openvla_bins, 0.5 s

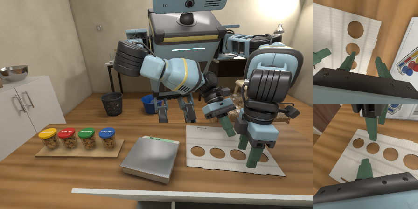R 268 103 533, 34 90 -26, -90 23 -37, 0. L 259 143 425, 4 90 44, -17 44 -88, 59. Base. Camera 377, -5 -90 -44

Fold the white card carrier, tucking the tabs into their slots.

126 157 136 128 128 128 0 130 154 142 128 128 128 138 128 128 128
